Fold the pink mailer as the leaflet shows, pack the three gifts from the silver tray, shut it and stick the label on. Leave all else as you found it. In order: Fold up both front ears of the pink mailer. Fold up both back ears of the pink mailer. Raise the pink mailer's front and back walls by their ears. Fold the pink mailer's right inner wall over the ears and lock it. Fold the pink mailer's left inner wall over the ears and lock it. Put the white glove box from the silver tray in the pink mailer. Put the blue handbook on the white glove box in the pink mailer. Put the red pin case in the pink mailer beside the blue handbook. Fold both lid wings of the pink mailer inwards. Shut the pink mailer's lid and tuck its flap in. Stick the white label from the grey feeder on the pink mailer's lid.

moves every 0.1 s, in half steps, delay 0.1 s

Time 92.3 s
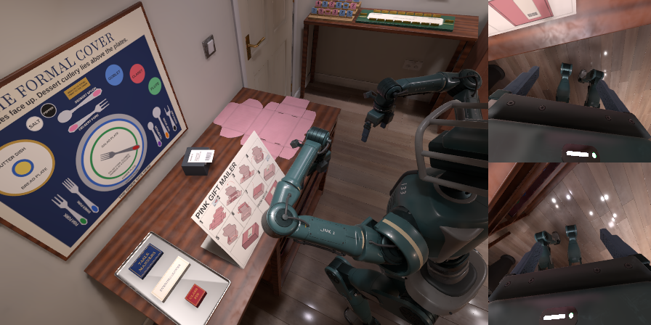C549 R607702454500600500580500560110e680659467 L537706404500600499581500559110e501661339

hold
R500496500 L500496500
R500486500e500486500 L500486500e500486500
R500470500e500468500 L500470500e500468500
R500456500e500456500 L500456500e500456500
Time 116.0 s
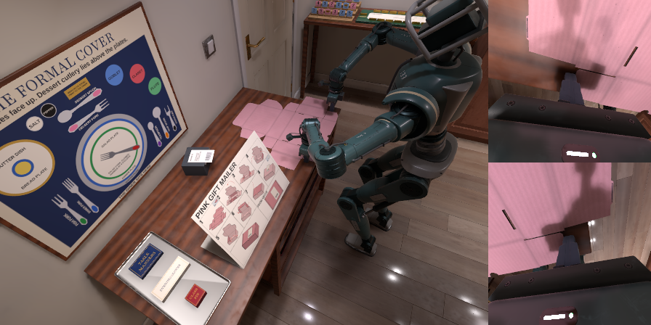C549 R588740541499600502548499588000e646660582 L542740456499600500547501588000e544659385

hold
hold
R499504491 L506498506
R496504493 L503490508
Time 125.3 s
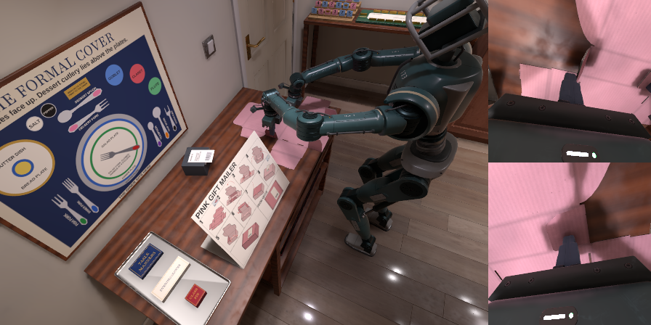C549 R531738540487599508548499587000e611668541 L506726493500600500548500588000e533656426

L524538549
L522546541
R499508498 L515548531
R500494500498500497500 L506542517
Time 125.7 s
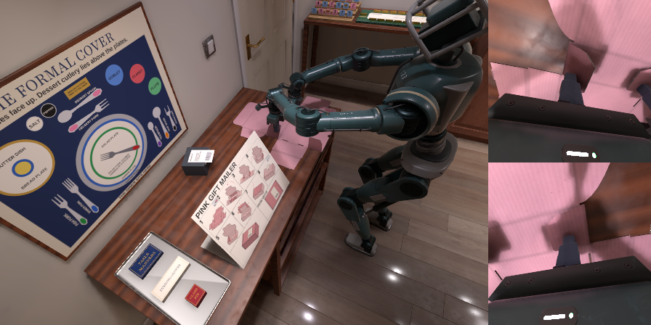C549 R531738540488599508548499587000e611668541 L511734503500600500548499588000e534661434

R501478502 L503532508
R501478502 L501518502
hold
R500500500
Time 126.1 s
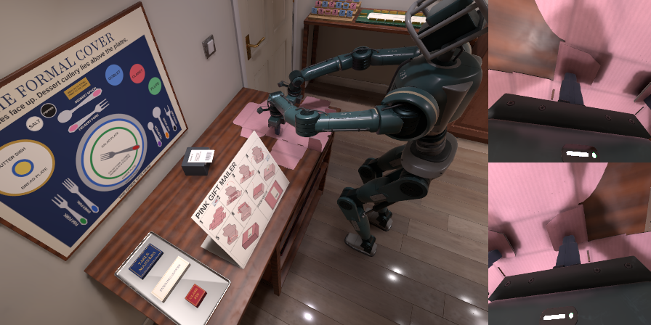C549 R532735540489599507548499588000e611666542 L512739504500600501548499588000e534663435

hold
R501498502499500498500 L500502500
R504482509497500495500 L498486497
R508464516496500493500 L496466491e497476488
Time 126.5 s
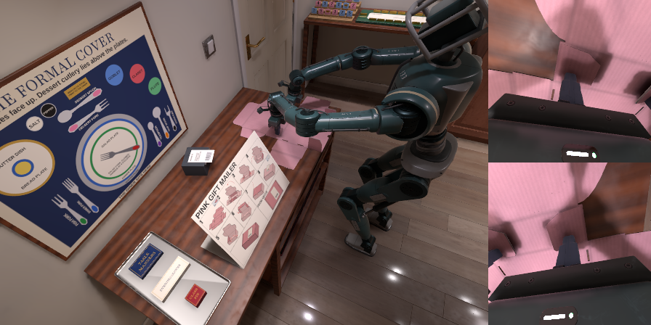C549 R532734540490599506548499588000e611666541 L512739504500600500548499588000e534662435

R517454530496500493500 L487444477
R526450536496500493536e511464538 L480434465500500500536
R539446523496500493500 L473434470497500495500
R552442499 L469440482492500488500
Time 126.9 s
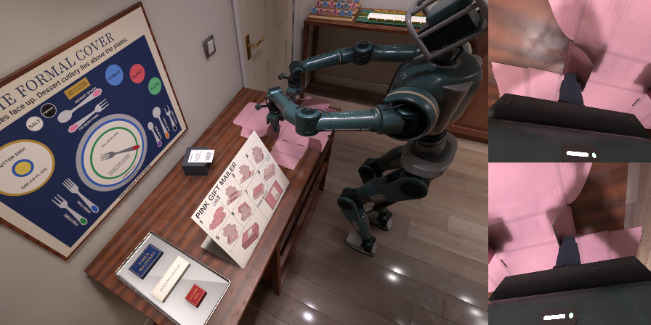C549 R536724546495600503548500588007e614659549 L509727499501600500548499588003e533656430

R562456481 L467458500488500482500
R567474471499500498500 L468480514487500477500
R570486461498500497500 L470494520487500477500
R584488453498500497500e543474548 L483496514493500486500
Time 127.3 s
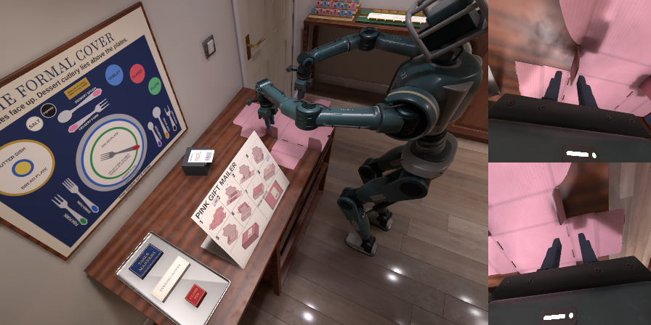C549 R549716542496600503548500588036e623652564 L502720500515599493548499588036e536656444

R599488443498500497500e543470544 L494498506
R603492438502500503500
R595498441508500512500
R583506451515502526500
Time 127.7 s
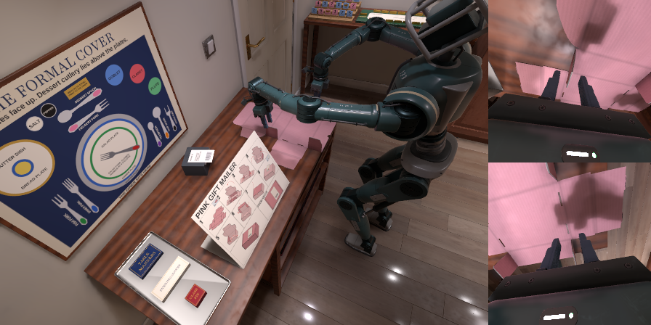C549 R569714530495600504548499588036e633646572 L501719501519598491548499588036e536657447

R570514457522502538500
R563518457526500547500
R558518457528498551500
R551516464524498549500
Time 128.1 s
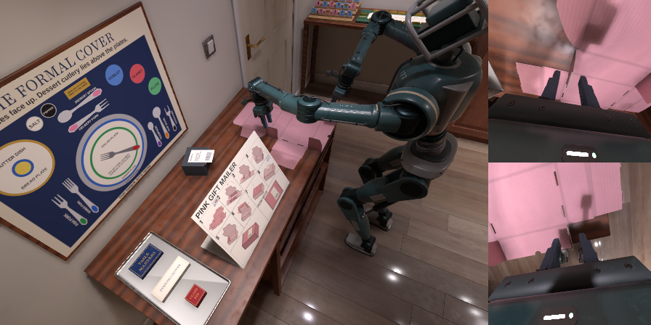C549 R584717521467592520549499587036e634643573 L500719501518598491548499588036e536657447

R541514471519500540500
R522508483511500524500
R507502493
R500500500501500502500
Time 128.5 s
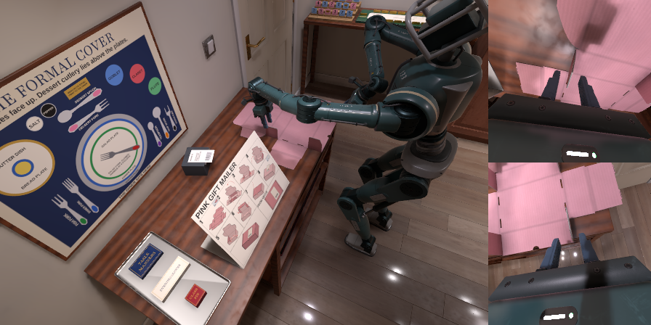C549 R591719516446579530548500588036e629647568 L500719501518598491548499588036e536657447

R500500500
hold
R498502501500500500497 L500502500499500498497
R479520511507500510497e489508490 L503518501495502492500
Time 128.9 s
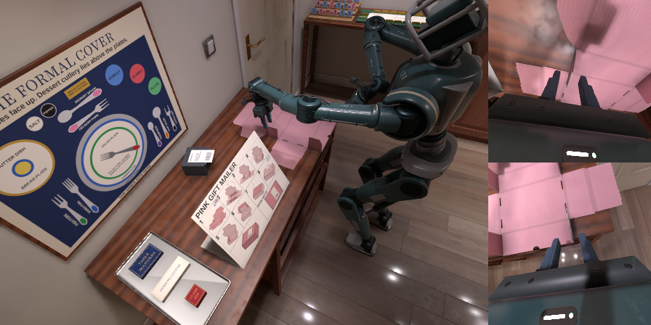C549 R591719516446578530548500588033e629647568 L500719501519598490548499588034e537657448

R459538525511502521493e481526481 L510540501490502485491
R449546528514502525500 L516554499489502483500
R456540524513500523492 L518554495493500486493
R471528514507500514500 L516540495497500492500
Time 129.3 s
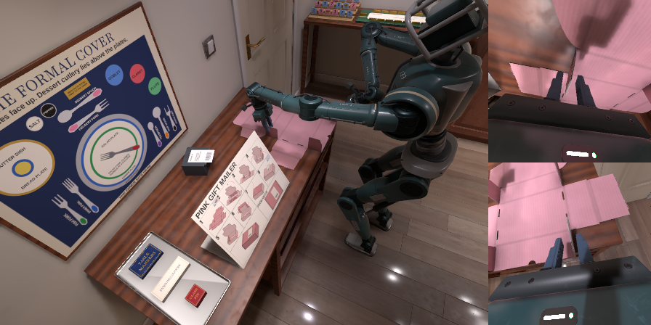C549 R582727521435566537549500587018e625653565 L503729501529594484549500587018e541664458

R483516506503500505482 L509524496498500497482
R491506504 L504510499
R497502502
hold
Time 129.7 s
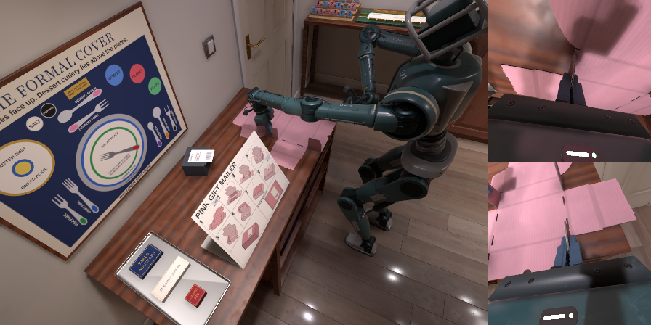C549 R579730522433564538549499587002e624655565 L504732500530594483549500587002e542666459

hold
R495500503493500490500
R492496505487500477500e517472515 L499502503
R488496515479502461500e530456528 L503500508503500505500
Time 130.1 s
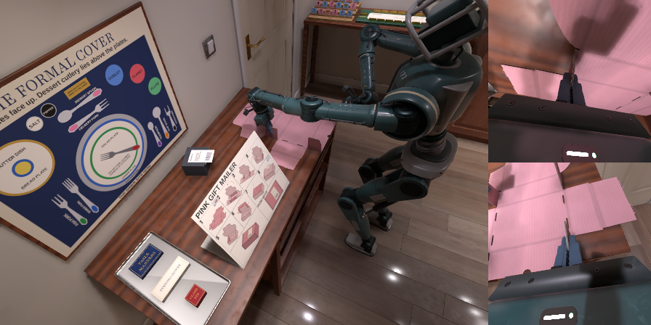C549 R579729523438571535549499587002e626652567 L504732500530594483549500587002e542667459

R488496525473502451500e540452531 L509498513507500510500
R491498534471502448500 L515496516512498518500e468468425
R496502541471502448500 L521494522515500526500
R498504544471502448500 L527492523519500533500
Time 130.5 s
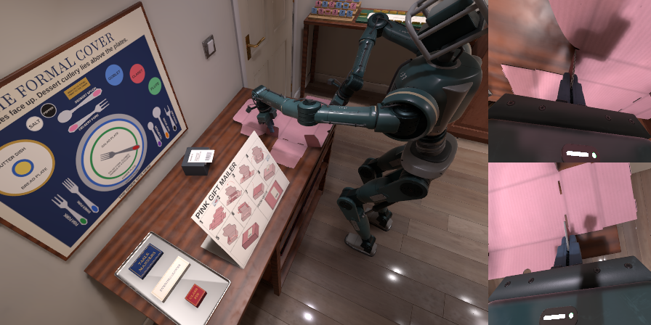C549 R576727529467593519548499588002e634643573 L507731503517598490549501587002e536661446

R501508545471504448500 L530490524522500538500
R500510548471502445500 L534490526526502543500
R500516548472502442500 L537490524529502548500
R501522545470502443500 L537490516532502553500
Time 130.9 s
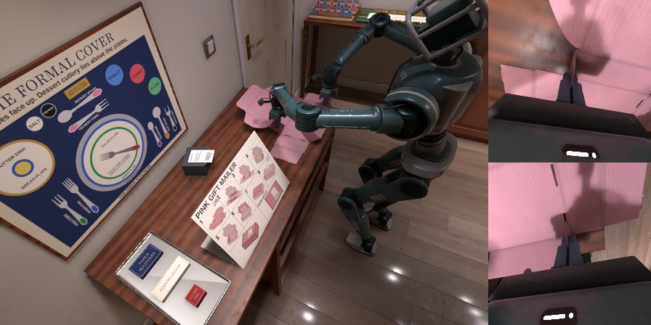C549 R575728538505600497549501587002e634649574 L514729508486599507549501587002e533655432

R498532537480500458500 L536492508533502555500
R491540530491498479500 L532496501531502554500
R486550526503498493500 L528502499529502548500e500512481
R486556526 L527510497525502539500
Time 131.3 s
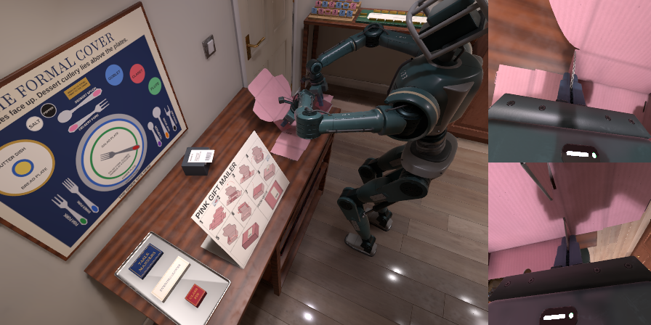C549 R572730543524596484549502587003e628657569 L521728507450582527548501587002e533655424

R490556518 L526520495515502523500
R495552515 L526526493
R501542509 L526534493
R503532505 L528542489
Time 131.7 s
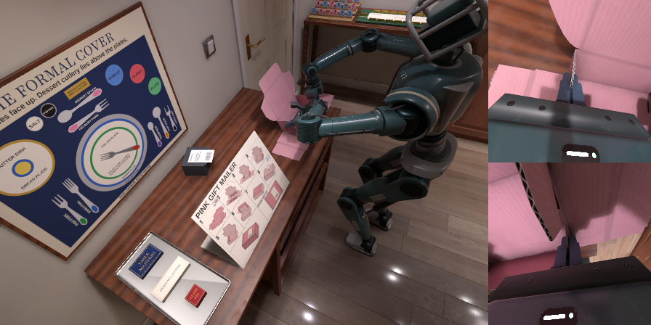C549 R570735545525596485549501587003e626660567 L524729506438571534548500588002e533660423

R506524501 L530550488
R506522501 L528552489
R506520501 L521548491
R506518501 L514542496493504490500
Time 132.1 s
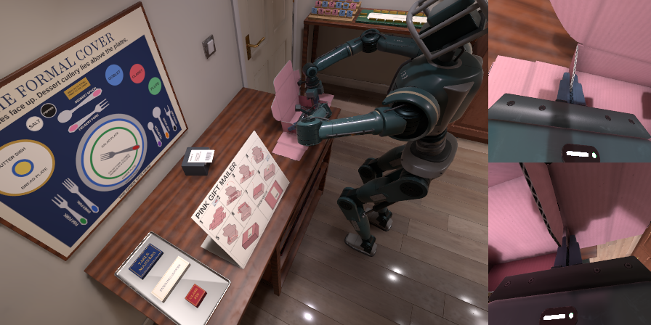C549 R569735545524596486549501587002e626660567 L528733504438571534548500588003e533662423

L506528498498504497500
L501518502502504503500
L498516501502502503500
L499514503502502503500
